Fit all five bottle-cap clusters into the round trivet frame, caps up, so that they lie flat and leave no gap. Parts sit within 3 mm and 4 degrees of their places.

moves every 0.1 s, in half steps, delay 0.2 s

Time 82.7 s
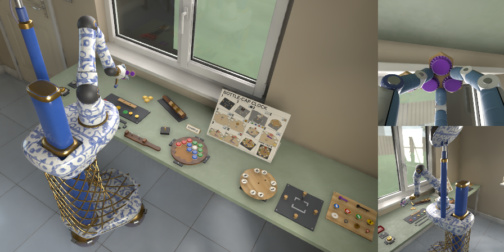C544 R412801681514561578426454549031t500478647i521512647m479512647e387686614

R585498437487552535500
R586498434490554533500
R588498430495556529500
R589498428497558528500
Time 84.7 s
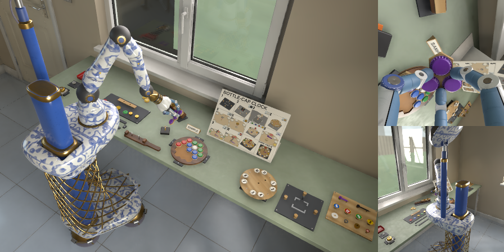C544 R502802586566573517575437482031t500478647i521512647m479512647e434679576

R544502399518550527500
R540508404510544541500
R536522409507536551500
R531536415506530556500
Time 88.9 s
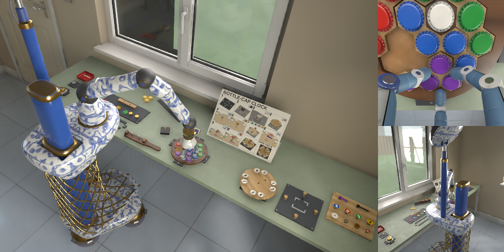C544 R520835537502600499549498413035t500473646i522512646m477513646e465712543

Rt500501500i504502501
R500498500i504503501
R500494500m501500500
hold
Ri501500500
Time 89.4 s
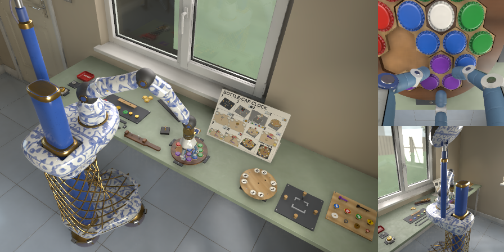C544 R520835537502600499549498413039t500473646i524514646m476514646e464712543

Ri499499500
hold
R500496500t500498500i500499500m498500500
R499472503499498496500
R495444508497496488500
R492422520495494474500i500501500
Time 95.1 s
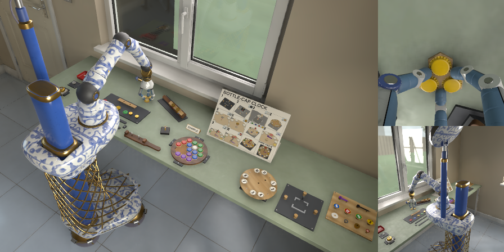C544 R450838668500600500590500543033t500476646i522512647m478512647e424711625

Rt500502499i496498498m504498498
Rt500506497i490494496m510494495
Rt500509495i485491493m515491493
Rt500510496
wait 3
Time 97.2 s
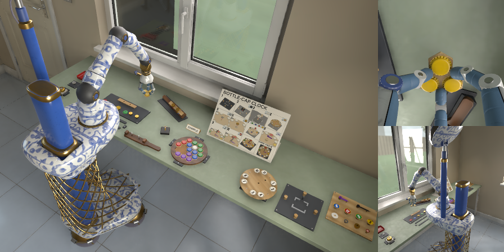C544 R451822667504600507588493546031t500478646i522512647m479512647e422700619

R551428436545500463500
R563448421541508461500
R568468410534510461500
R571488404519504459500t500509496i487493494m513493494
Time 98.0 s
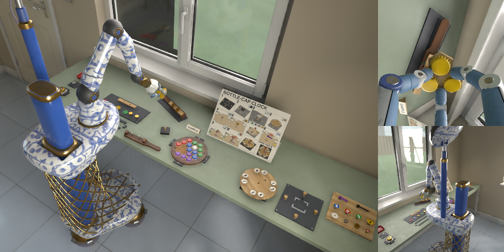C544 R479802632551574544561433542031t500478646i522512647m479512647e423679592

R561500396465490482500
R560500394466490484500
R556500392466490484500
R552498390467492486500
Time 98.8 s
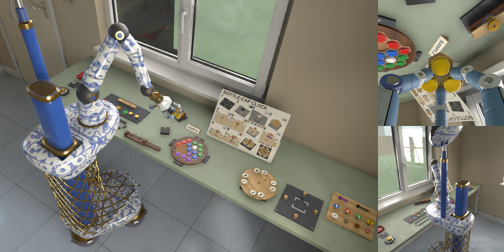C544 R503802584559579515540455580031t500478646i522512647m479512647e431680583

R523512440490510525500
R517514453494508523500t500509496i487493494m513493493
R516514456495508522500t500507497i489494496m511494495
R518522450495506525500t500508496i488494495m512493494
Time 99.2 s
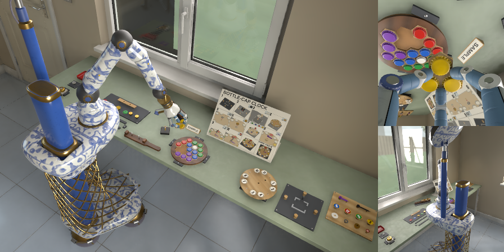C544 R508805570544590504551471581031t500478646i522512647m479512647e437679567

R519550442495500539500t500507497i489495496m511494495
R520570439496492548500
R514574452499484542500
R506570472500482529500t500508497i488494495m512493495
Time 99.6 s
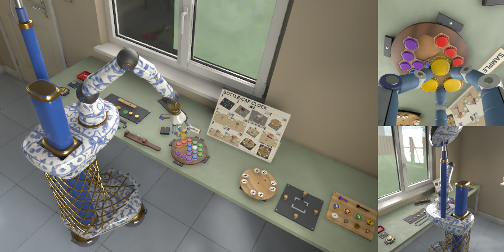C544 R512816556516599499557492581031t500477646i522512647m479512647e451694537

R501560487498490516500t500509497i487493494m514492494
R500546493497498507500i486493494
R499528498499500503500i488494495m513493495
R500512500t500508497i489495495m511494495
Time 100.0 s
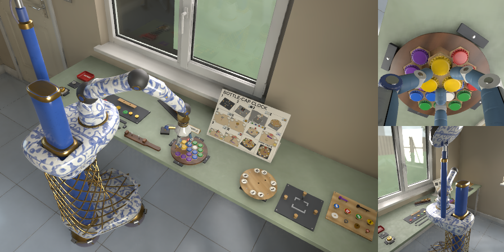C544 R512828552501600499551500586031t500477646i522512647m479512647e458706532

hold
hold
R500506500498500497500
R500514500497500495500
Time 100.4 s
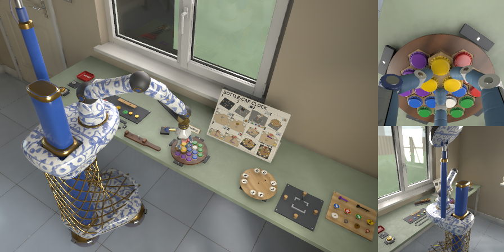C544 R512830552500600499551501586031t500477647i522512647m479512647e460709532

R501514502
R502510499
R502508499
R500506500
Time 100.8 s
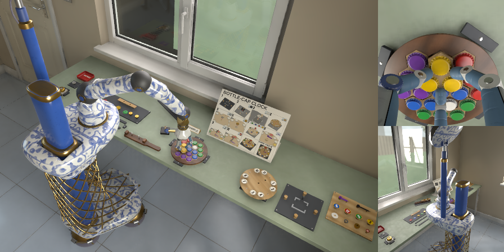C544 R513833552502600498551501586031t500477647i522512647m479512647e460709533

R498504501
R498504501
R500504500
R499504498
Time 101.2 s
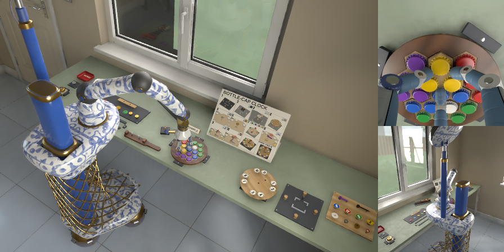C544 R512834552503600498551501586031t500477647i522512647m479512647e461710533

Rt500509496i488494495m513493494
R502502499t500510496i487493494m514492493
R503502501t500511495i485492493m516492492
hold
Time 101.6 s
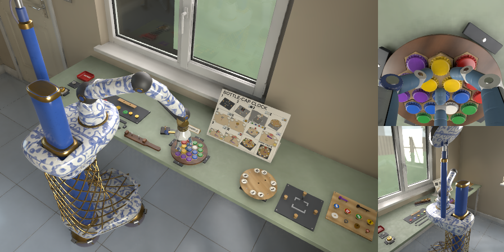C544 R512835551503600498551500586031t500477646i521512646m479511647e461711533

hold
R498502501
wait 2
Rt500507497i489495496m511494495
R501500502t500501499i497499499m504499498
R501498502t500496500i502502500m498502499
R500496500t500495500i503503500m497503499
R498496501m497503500
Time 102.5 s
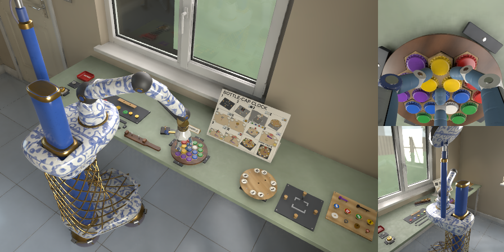C544 R513835551503600498551501586032t500477646i522511647m479511647e461711533

hold
R500498500
hold
R500494500
R499474498499500496500
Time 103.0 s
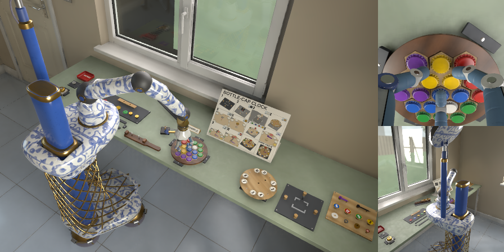C544 R513834552503600498551501586039t500472646i524514646m476514646e461710534

R499450496501502490500
R497426492500502478500
R496412486499502465500t500497500i503502500m497502500
R496414479494504458500t500491500i508504500m492504500
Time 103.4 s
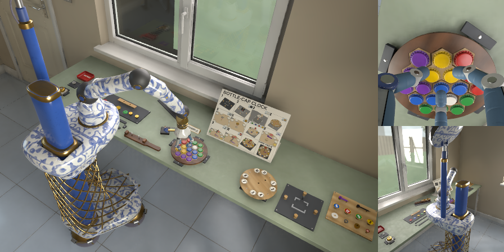C544 R513827551508600498552497585040t500472646i524514646m476514646e455700534

R496422476489506457500t500486500i512507500m488507500
R496440479490506463500t500483500i515509500m485509500
R496456483493506471500t500483500i516509500m484509500
R498466482493506478500
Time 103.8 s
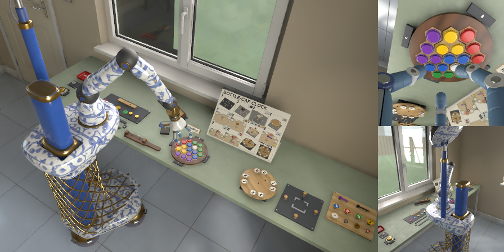C544 R513808546538592492552486584059t500462646i532519647m468519647e442682553

R502464482493506478500
R502466477492506477500
R500464464490508471500
R500460438488514460500
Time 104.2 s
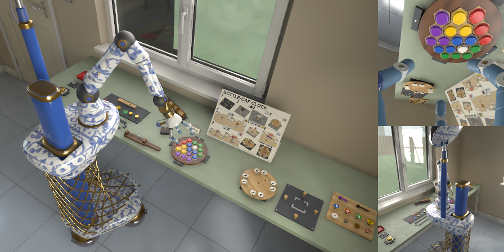C544 R512800543553584488552479583088t500448646i545526647m455526647e438682577

R501462413488518456500
R499478400490520463500
R499496403495518474500
R497504416503516486500
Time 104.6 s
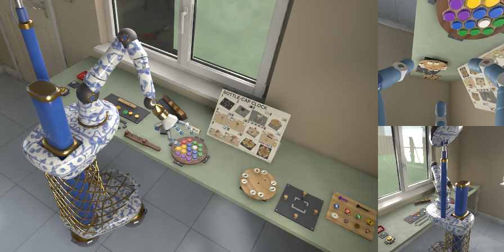C544 R513793531571567478553471580089t500447646i546526647m454526647e440688589

R498502435506512494500
R497500447507508496500
R499500465
R500500486503502501500
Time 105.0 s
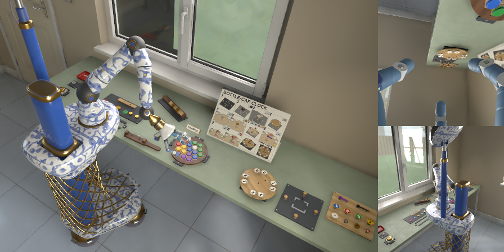C544 R513792513575558470557464573089t500447646i546526647m454526647e449695583

R499500498
hold
hold
hold
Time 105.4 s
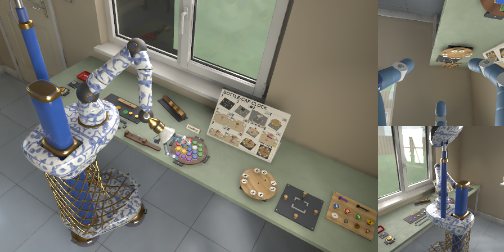C544 R512792508575558470558461571089t500447646i546526647m454526647e451694579

R500500500
hold
hold
hold
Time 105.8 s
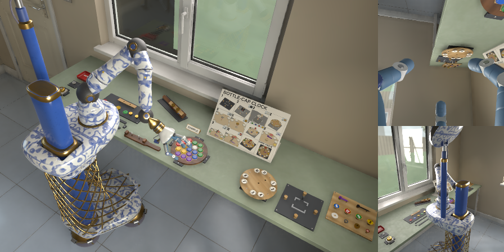C544 R512792508575559470558462571089t500447646i546526647m454526647e451694579

hold
hold
hold
hold
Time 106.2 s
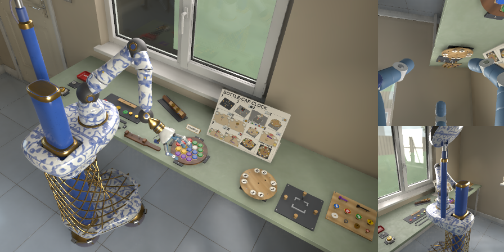C544 R512792508575559470559462571089t500447646i546526647m454526647e451694579

done
